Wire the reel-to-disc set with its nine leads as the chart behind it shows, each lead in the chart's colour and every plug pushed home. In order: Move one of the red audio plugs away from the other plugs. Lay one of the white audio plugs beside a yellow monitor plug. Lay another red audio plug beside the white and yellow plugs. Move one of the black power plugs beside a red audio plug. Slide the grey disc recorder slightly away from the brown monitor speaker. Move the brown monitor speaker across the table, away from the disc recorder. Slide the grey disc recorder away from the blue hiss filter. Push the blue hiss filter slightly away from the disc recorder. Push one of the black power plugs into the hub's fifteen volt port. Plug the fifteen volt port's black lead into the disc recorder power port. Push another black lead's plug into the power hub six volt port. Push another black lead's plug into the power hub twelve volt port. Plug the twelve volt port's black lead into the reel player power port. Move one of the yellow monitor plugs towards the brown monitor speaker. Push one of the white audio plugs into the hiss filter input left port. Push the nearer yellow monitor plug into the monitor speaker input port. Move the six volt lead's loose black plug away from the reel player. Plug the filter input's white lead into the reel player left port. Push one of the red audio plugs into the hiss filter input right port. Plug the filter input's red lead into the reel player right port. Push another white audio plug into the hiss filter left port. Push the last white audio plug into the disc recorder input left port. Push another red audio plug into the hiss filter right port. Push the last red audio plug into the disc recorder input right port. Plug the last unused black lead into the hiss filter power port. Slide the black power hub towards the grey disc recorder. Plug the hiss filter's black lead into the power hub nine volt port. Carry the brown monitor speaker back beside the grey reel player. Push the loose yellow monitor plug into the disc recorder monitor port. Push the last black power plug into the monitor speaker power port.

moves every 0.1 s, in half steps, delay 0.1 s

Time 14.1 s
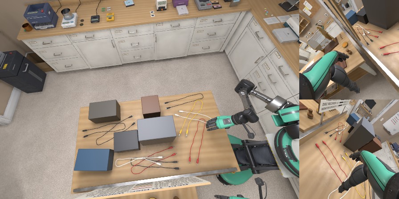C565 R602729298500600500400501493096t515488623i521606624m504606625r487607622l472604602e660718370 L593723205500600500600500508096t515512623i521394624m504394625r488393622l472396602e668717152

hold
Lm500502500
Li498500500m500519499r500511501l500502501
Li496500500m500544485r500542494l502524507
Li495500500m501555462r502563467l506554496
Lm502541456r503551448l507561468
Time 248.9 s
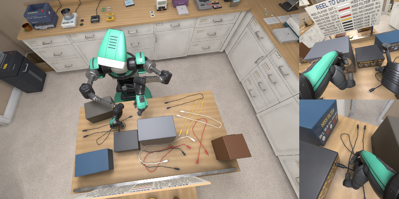C565 R426767309531588463405530492018t517524606i517570608m507544574r490540566l478539559e365728374 L471718332466593483458501591017t517476607i517431608m506457574r490460566l479460559e526730409

L560506596503492501500
L560508596502492499500
L561506595502492499500
L561506595503492501500
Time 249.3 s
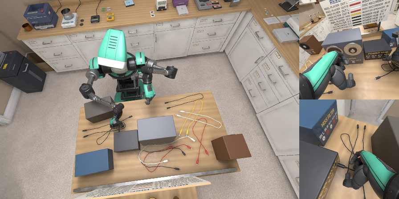C565 R426767309531588463405530492018t517524606i517570608m507544574r490540566l478539559e365728374 L484719352467592481452501588017t517476607i517431608m506457574r490460566l479460559e537735425

L560506596503494501500
L560506598502494499500e536512607
L561506595502492499500
L560504596501492502500
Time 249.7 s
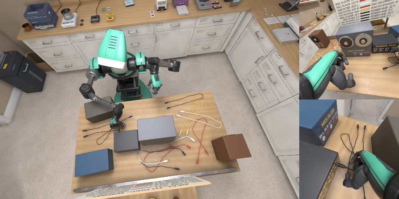C565 R426767309531588463405530492018t517524606i517570608m507544574r490540566l478539559e365728374 L495720369467592479448500585017t517476607i517431608m506457574r490460566l479460559e543737440

L559506594501492502500
L561504594503492501500
L561504594503492501500e486520618
L559504594500492500500e476528611
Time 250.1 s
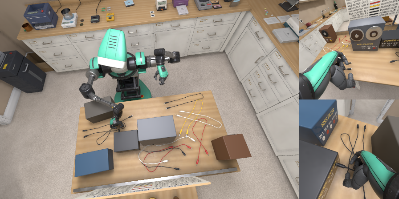C565 R426767309531588463405530492018t517524606i517570608m507544574r490540566l478539559e365728374 L508721389467592477442500582017t517476607i517431608m506457574r490460566l479460559e545740467

L559506594500492500500
L559512590501492502500
L558522582501494502500e450534596
L552544569500494504500e437544600
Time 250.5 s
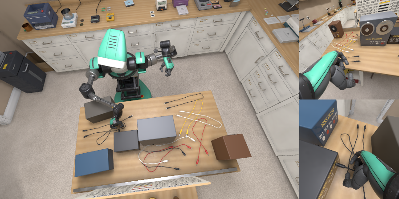C565 R426767309531588463405530492018t517524606i517570608m507544574r490540566l478539559e365728374 L520722409468591474438500578017t517476607i517431608m506457574r490460566l479460559e538746490

L546566556498496505500
L544580546496496506500e434576564
L541582539496496506500e440578544
Re501494502 L530568528495498504500e449562529
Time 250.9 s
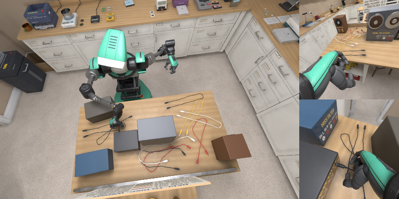C565 R426767309531588463405530492018t517524606i517570608m507544574r490540566l478539559e365728374 L530735421465589471435500576017t517476607i517431608m506457574r490460566l479460559e524758507

L520546520497498503500e462538519
L509522511e482518508
Le495504502
hold
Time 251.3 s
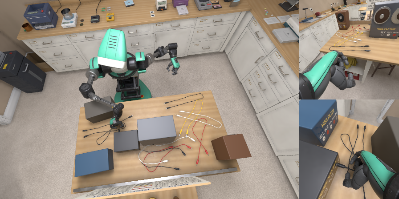C565 R426767309531588463405530492018t517524606i517570608m507544574r490540566l478539559e365727374 L535746426463587468434499575017t517476607i517431608m506457574r490460566l479460559e516768512

hold
hold
hold
L501498502
L502498504
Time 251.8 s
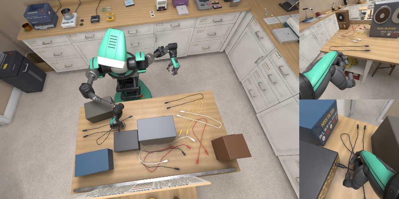C565 R426767309531588463405530492018t517524606i517570608m507544574r490540566l478539559e365727374 L535746426463588468434499575017t517476607i517431608m506457574r490460566l479460559e516768512

hold
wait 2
B500501500
B498505500
B496510500
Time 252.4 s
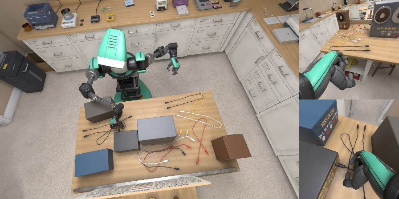C565 R426767309531588463405530492018t517524606i517570608m507544574r490540566l478539559e365727374 L535746426464588468434499575017t517476607i517431608m506457574r490460566l479460559e516768512

B494516500
B493522500
B491528500
B489532500
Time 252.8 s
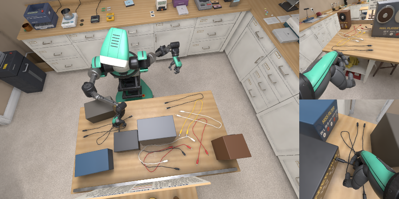C565 R431767312531588463405530492018t517524606i517570608m507544574r490540566l478539559e371727377 L541746429464588468434500575017t517476607i517431608m506457574r490460566l479460559e522768515

L501500502 B488537500
B487541500
B485545500
B483548500
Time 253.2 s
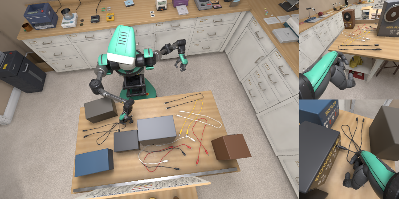C565 R448767320531588463405530492018t517524606i517570608m507544574r490540566l478539559e390727386 L558746437464588468434499575017t517476607i517431608m506457574r490460566l479460559e541768523

B483551500
B483552500
B482553500
B482553500
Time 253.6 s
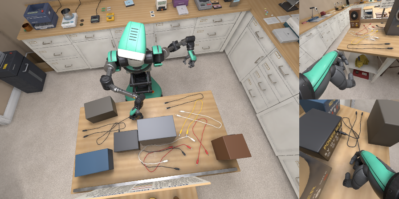C565 R466767328531588463405530492018t517524606i517570608m507544574r490540566l478539559e406727393 L576746445464588468434499575017t517476607i517431608m506457574r490460566l479460559e557768530

B482553500
B483552500
B483551500
B484549500
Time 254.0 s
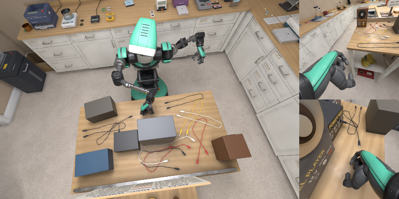C565 R487767338531588463405530492018t517524606i517570608m507544574r490540566l478539559e427727403 L597746455463588468434499575017t517476607i517431608m506457574r490460566l479460559e578768540

B485546500
B486542500
B487537500
B489533500
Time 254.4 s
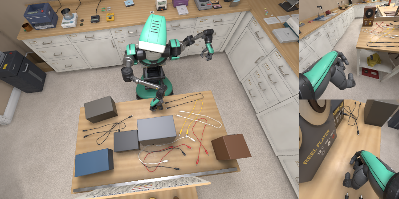C565 R508767347530588463405530492018t517524606i517570608m507544574r490540566l478539559e449727413 L617746464463587468434499575017t517476607i517431608m506457574r490460566l479460559e600768550

B491528500
B492523500
B494517500
B496511500
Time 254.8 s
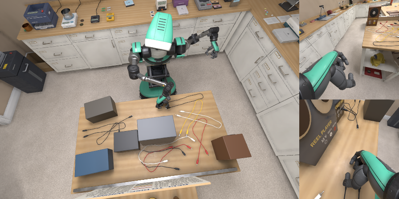C565 R518767352530588463405530492018t517524606i517570608m507544574r490540566l478539559e457727417 L627746469463587468434499575017t517476607i517431608m506457574r490460566l479460559e608768554

B498505500
hold
hold
hold
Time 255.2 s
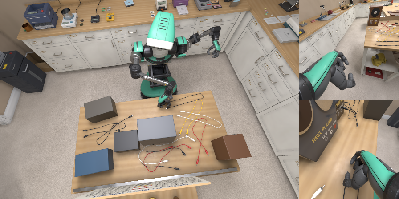C565 R520767353531588463405530492018t517524606i517570608m507544574r490540566l478539559e460727418 L630746470463588468434499575017t517476607i517431608m506457574r490460566l479460559e611768555

hold
R488500499501494502500
R472500495499488503500
R450500491500478504500
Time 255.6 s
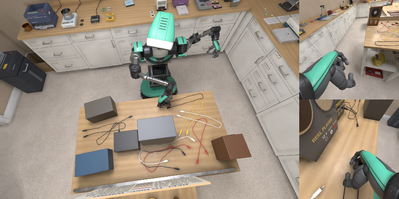C565 R519767353531588464405529490018t517524606i517570608m507544574r490540566l478539559e457727418 L630746470463588468434499575017t517476607i517431608m506457574r490460566l479460559e611768555

R436500489499470507500
R426500486499466507500
R424500485499466507500e416498517
R423500484499464507500
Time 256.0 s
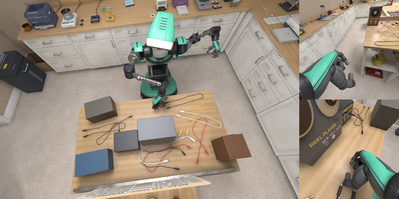C565 R507767351534589469407525472018t517524606i517570608m507544574r490540566l478539559e445728419 L630746470463588468434499575017t517476607i517431608m506457574r490460566l479460559e611768555

R424500485497464508500
R422502486497464508500
R421502484497466508500
R421502484497466508500e434506533
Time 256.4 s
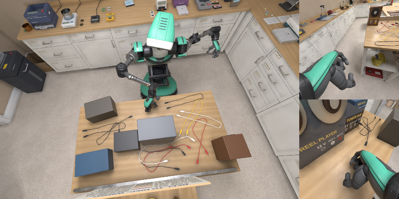C565 R491768348536590477417520449018t517524606i517570608m507544574r490540566l478539559e428729424 L630746470463587468434499575017t517476607i517431608m506457574r490460566l479460559e611768555

R424502485494464507500
R424500485494464507500
R424500485494464507500
R421500484493466505500
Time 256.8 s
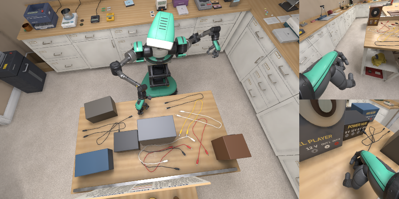C565 R475769345536592484432514428018t517524606i517570608m507544574r490540566l478539559e415731431 L630746470463588468434499575017t517476607i517431608m506457574r490460566l479460559e611768555

R422502486493466505500
R424502485493464505500
R424502485493464505500e466512532
R424502485493464505500e472508530
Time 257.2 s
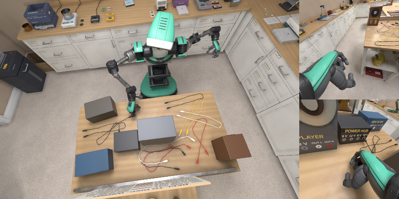C565 R460769342536593489452509413018t517524606i517570608m507544574r490540566l478539559e405735438 L630746470463588468434499575017t517476607i517431608m506457574r490460566l479460559e611768555

R424502485493466503500
R435506487493470503500
R449514489493474503500
R473516492496484502500
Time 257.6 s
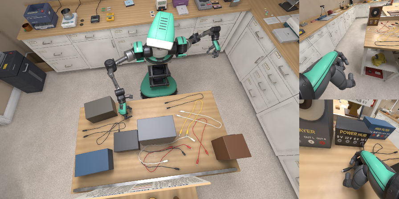C565 R444770339536593494474504403018t517524606i517570608m507544574r490540566l478539559e400737443 L630746470463588468434499575017t517476607i517431608m506457574r490460566l479460559e611768555

R491514495498492501500
R502508499
hold
R500500500
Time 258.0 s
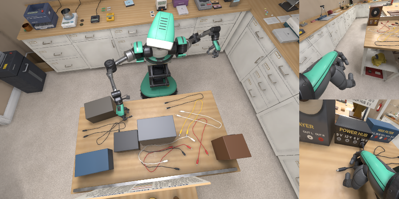C565 R441773338536593495483502402018t517524606i517570608m507544574r490540566l478539559e399739444 L630746470463588468434499575017t517476607i517431608m506457574r490460566l479460559e611768555

hold
hold
R506506499
R510512498
R515522495500498500500
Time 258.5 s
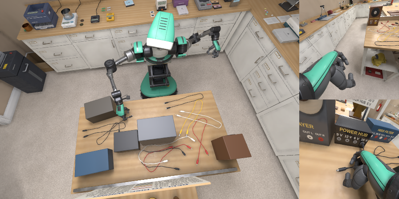C565 R441773338536593495482502402018t517524606i517570608m507544574r490540566l478539559e400739444 L630746470464588468434499575017t517476607i517431608m506457574r490460566l479460559e611768555

R517528495
R515528495
R510524498
R506518499
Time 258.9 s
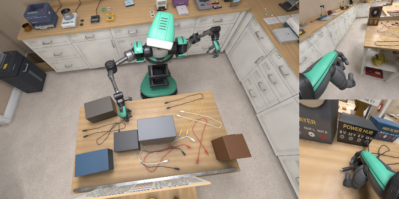C565 R445778337536593496483502401018t517524606i517570608m507544574r490540566l478539559e401741442 L630746470464588468434499575017t517476607i517431608m506457574r490460566l479460559e611768555

R504512500
hold
hold
R500500500t501505500i501495500
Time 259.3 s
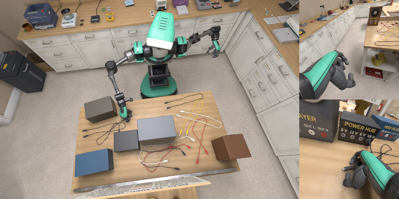C565 R446781337536593495483501401018t517524606i517570608m507544574r490540566l478539559e401741442 L630746470464588468434499575017t517476607i517431608m506457574r490460566l479460559e611768555

R500498500
Ri500495500
Ri500495500
Rt500501500i500495500
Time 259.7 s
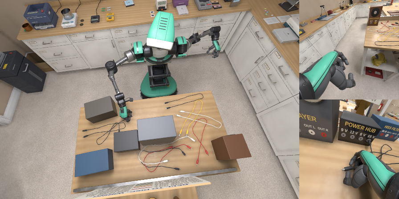C565 R446781336536593496483502401010t518529606i518564608m507544574r490540566l478539559e401741442 L630746470464588468434499575017t517476607i517431608m506457574r490460566l479460559e611768555

Rt500502500i501495500
R500498500t500503500i501495500
R500496500t500504500i501495500
R500490500t500503498i500496498
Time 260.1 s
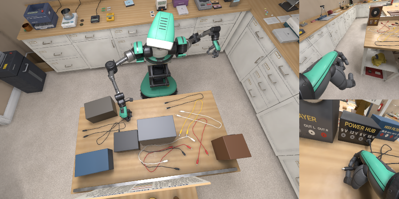C565 R446781336536593495483502401006t517531606i519559608m507544574r490540566l478539559e401741442 L630746470464588468434499575017t517476607i517431608m506457574r490460566l479460559e611768555

R499482503t501513493i502489492m500500497r500500497l501501498
R499474512500506500500t503521487i504482486
R497470523499512498500t503522487i504481486m500500497r500500497l501500497
R492474543499522498500t503523487i505479486m500500497r500500497l500500498e474488535
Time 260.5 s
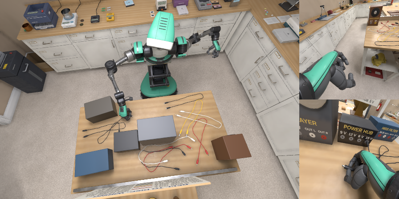C565 R445777338536593494480502402001t519535605i519556606m507544572r490540564l479540557e400741443 L630746470463588468434499575017t517476607i517431608m506457574r490460566l479460559e611768555

R491480559498530496500i505478485m500500497r500500497l500500498e468488547
R490486568498536496500t502522486m500500497r500500497l500500498e465498555
R489486570498536495500t502522485i505478483m500500497r500500497l501501498
R486492572500536496500
